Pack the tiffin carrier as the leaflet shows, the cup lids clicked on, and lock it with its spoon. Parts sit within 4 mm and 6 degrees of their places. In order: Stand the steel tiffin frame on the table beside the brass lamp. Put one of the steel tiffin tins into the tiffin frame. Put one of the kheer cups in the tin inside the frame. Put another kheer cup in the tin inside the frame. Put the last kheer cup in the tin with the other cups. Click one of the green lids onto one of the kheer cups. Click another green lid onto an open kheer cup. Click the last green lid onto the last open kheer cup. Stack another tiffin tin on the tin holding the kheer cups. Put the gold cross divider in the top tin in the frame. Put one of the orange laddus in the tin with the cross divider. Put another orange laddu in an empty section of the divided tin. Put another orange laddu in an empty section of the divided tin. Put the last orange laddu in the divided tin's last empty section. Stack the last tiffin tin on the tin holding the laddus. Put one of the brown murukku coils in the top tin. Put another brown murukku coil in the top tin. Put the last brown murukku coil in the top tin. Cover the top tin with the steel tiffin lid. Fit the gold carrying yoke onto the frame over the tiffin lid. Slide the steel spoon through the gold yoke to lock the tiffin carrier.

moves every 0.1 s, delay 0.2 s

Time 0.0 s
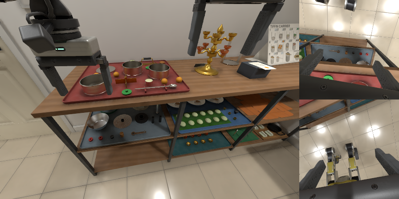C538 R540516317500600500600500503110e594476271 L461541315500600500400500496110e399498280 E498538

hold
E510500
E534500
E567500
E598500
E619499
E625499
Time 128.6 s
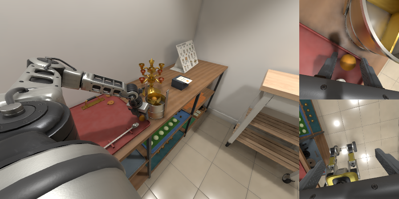C537 R589516263500600500571500429110e593476192 L492622368519596518589491455050e422536335 E545538

hold
L500500500500500500482
hold
hold
hold
L500498500
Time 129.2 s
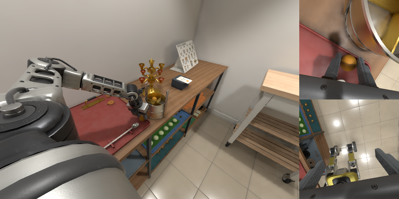C537 R589516263500600500571500429110e593476192 L492622368519596518589491455034e422536335 E545538

L501488500500501500500
L503475499500503500500
L509464497500509500500
L515456496500516500500
L520451495500521500500
L522450495500523500500e506492505
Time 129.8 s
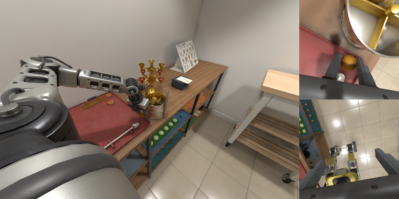C537 R589516263500600500571500429110e593476192 L495609367521596517584491446034e420534334 E545538

Re501498499 L524455499500524500500e513490509
L525465505500524500500e519491512
L527481516500524500500e525493515
L528496527500524500500e535494519
L528508534500523500500
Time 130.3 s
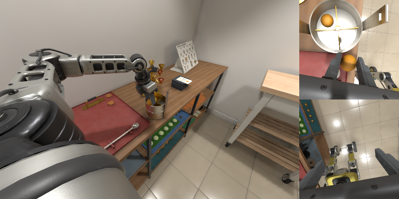C537 R589517263500600500571500429110e593477192 L508586367526596506553491415034e428530339 E545538

L527514535500521500500
L522514529501517500500
L515510520501512499500
L507506510501506499500
hold
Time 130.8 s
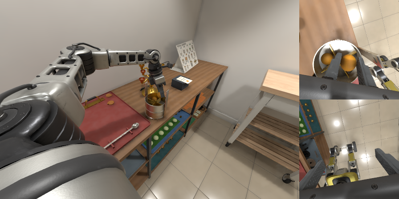C537 R589516263500600500571500429110e593476192 L522591383526596496517491402034e448530347 E545538

hold
hold
L500510501
L500520501500499501500
L500527501
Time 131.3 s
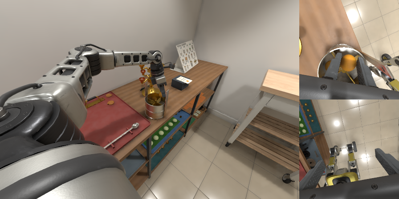C537 R589516263500600500571500429110e593476192 L523592385527596495514492401034e449531347 E545538

L499529500
L499524500
L500516500
L500508500
hold
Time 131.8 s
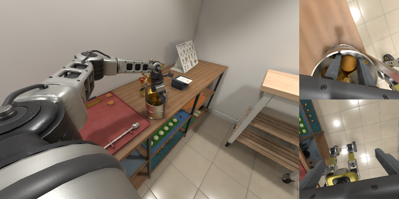C537 R589516263500600500571500429110e593476192 L523606385526596495515491401034e451535348 E545538

hold
L500500500500500500503
hold
L500497500
L499486500
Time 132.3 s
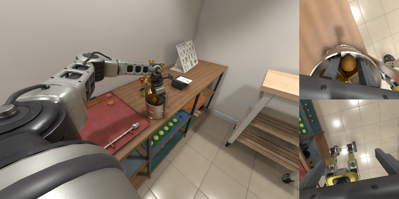C537 R589516263500600500571500429110e593476192 L523607385526596496515492401037e451536348 E545538

L497473499500502500500
Re500500501 L491465495500510500500e490485498
L484463492500519500500
L476469487500525500500
L468478483500528500500
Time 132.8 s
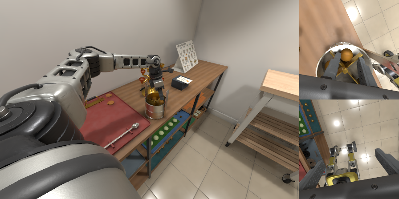C537 R589516263500600500571500429110e593476192 L519592383525596492500492400037e446530347 E545538

L458490480501522499500
L449501477501515499500
L444508476501510498500
L444510476501508498500
L444511476501507498500
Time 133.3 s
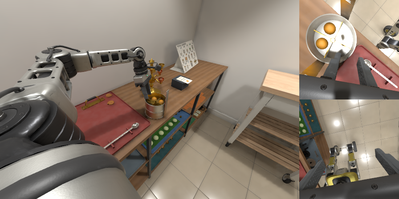C537 R589516263500600500571500429110e593476192 L495588372523596486464495407037e424531337 E545538

L444511477501506498500
L444511477501506498500e464506457
L445511476501506499500e467508454
L445511476501506498500e472508453
L445511477500507498500
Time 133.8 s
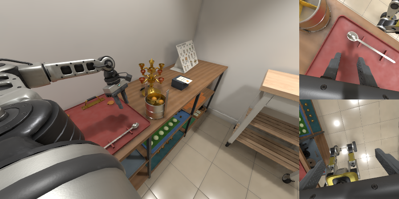C537 R589516263500600500571500429110e593476192 L464594359525596486452500412037e402535314 E545538

L445511476500507498500
L445510477501506498500e485503454
L444510477501506498500e489504456
L445510477501507498500e493502462
L445510477501507498500e496501467
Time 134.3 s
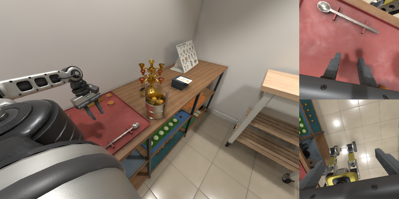C537 R589516263500600500571500429110e593476192 L433600346528595484442504418037e392537288 E545538

L445510476501506498500e498502472
L447510477500506498500e499500476
L451509479500506499500e500501483
L461507484501505499500
L473505488500504499500
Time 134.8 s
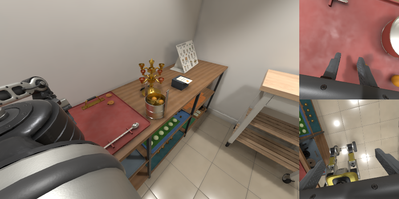C537 R589516263500600500571500429110e593476192 L403605334530594482433508426037e391538273 E545538

L487503494500502500500
L496501499
hold
hold
L500511500500500500513
L500522499
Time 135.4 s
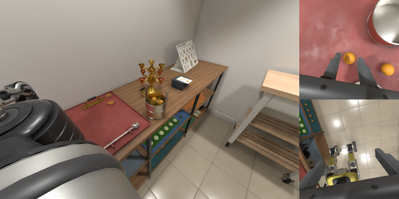C537 R589517263500600500571500429110e593476192 L396607331530594482431509428037e391538271 E545538

L500528499
L500528500500500501500e502515504
L500522500e501512505
L500515500e501507502
L499508500e500502502
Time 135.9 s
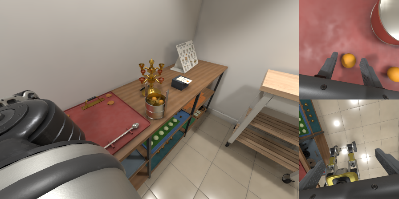C537 R589517263500600500571500429110e593477192 L396619330530594482431508428050e391544274 E545538

Le500501501
hold
hold
L501500500500500500482
hold
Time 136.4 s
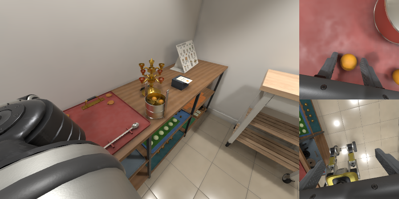C537 R589516263500600500571500429110e593476192 L396622330530594482431508428050e391544274 E545538

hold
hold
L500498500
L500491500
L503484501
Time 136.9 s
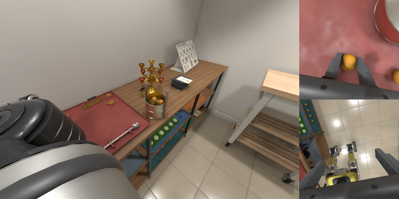C537 R589516263500600500571500429110e593476192 L396621330530594482431508428034e391544274 E545538

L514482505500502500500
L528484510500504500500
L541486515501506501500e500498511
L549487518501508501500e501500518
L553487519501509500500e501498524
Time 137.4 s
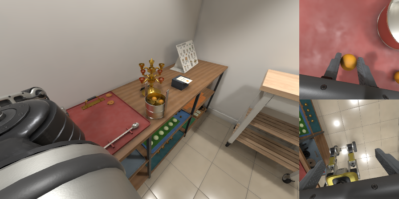C537 R589516263500600500571500429110e593476192 L407613334528594481427508432034e391541276 E545538

L554488518501509500500e502498528
L554488518501508500500e505499534
L553487519501508500500e508500538
L553488520501509500500e510498540
L554488519501509500500e515496545
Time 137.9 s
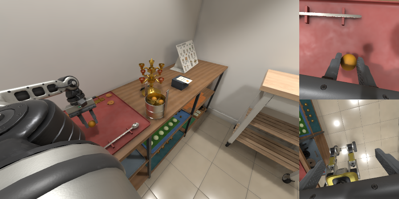C537 R589516263500600500571500429110e593476192 L440606346523595478416508447034e393540293 E545538

L554487519501508500500e519494546
L553487519502508500500e523494545
L553488519502508500500
L553488519501508500500
L553488519501509500500
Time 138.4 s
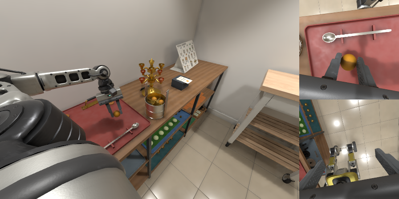C537 R589516263500600500571500429110e593476192 L470599356518596477408508462034e405536318 E545538

L554488520502509500500
L554488520502508500500
L553488519502508500500
L551491519501507500500e549489526
L547495520501505500500e549489521
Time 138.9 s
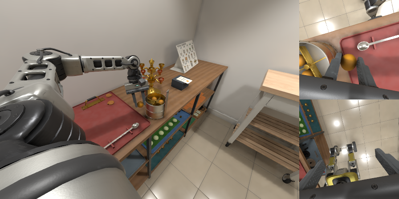C537 R589516263500600500571500429110e593476192 L497593366514596476403508476034e429530340 E545538

L536499517501503499500
L524501512
L512501506
L503500502501500500500
hold
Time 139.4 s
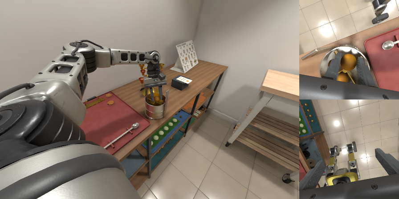C537 R589516263500600500571500429110e593476192 L514592373513596476402509481034e448527347 E545538

hold
hold
hold
L500509499
L501519499
L501527499
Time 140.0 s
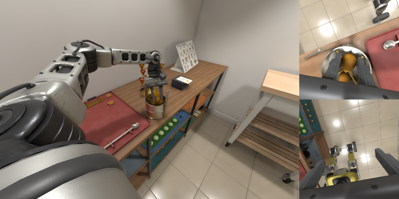C537 R589516263500600500571500429110e593476192 L514592373513596477402509481034e447527347 E545538

L500529500
L500524500
L500517500
L500508500
L500502500
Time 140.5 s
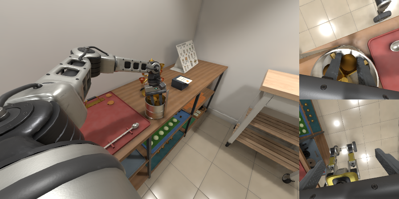C537 R589516263500600500571500429110e593476192 L514606373513596477402509481034e450532347 E545538

hold
hold
L500500500500501500503
hold
L500493500500500500500
L500481502
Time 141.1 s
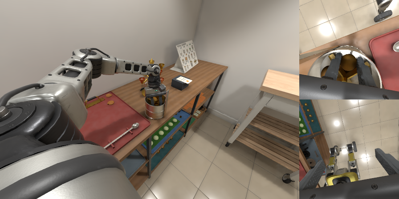C537 R589516263500600500571500429110e593476192 L514607373513596477402509482034e450532347 E545538

L496473501
L491472498
L481479492500499500500
L468489486499497501500
L456498481499495502500
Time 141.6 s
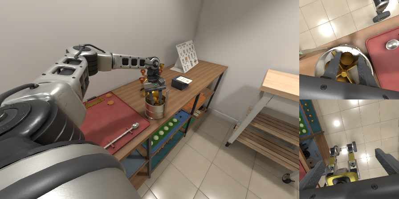C537 R589516263500600500571500429110e593476192 L511596373513596477402509481037e443529346 E545538

L449503479499493502500
L445505478498491502500
L445506478497490502500
L445507479497490502500
L445507479497491502500e461513459
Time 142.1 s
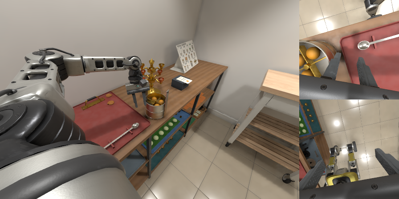C537 R589516263500600500571500429110e593476192 L485596362513596477405506469037e417532331 E545538

L445506479498491502500e465515456
L446506479498490502500e470512455
L446506479497490501500e475510454
L445507479497491501500e479509453
L445506479497491502500e483503455
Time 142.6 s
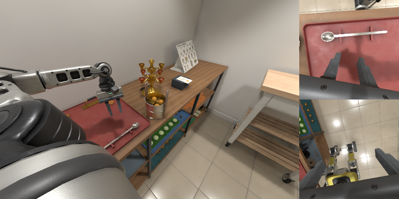C537 R589516263500600500571500429110e593476192 L454599350515596476413501451037e398539307 E545538

L445506479497490502500e487501457
L445506479497490502500e491502460
L445506479497491502500
L445506479498491501500
L446507479498490501500e497488474
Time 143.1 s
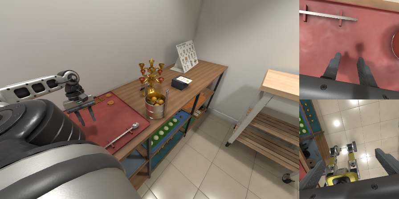C537 R589516263500600500571500429110e593476192 L424602339518595474423497436037e391540283 E545538

L447506480497491501500e498485482
L449505481497491501500e499491487
Re500499500 L456505484498492501500e500499488
L468504487499495501500e500497494
L481503492499497501500e500494498
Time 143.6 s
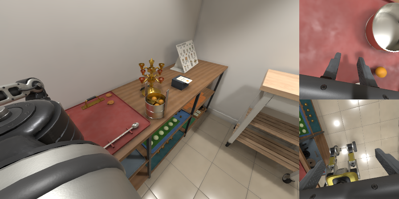C537 R589515262500600500571500429110e593476192 L395605328522594473436493423037e390535273 E545538

L493501497e500496500
hold
hold
hold
B495500500
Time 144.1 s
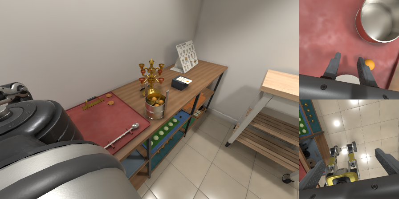C537 R589517263500600500571500429110e593476192 L388607325522594473439491421037e390535272 E545538

B483500500
B468500500
B458500500
B459500500
B469500500
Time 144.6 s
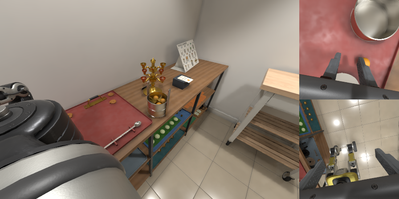C538 R589517263500600500571500429110e591476190 L388607325522594473439491421037e388535270 E545538

B486500500
hold
hold
hold
hold
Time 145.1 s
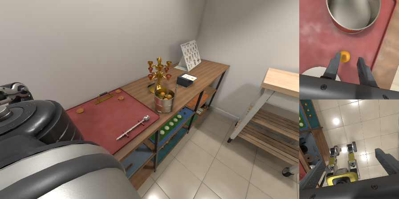C537 R589517262500600500571500429110e593476192 L388607325522594473439491421037e390535272 E545538

hold
hold
hold
hold
L500511500500500500505
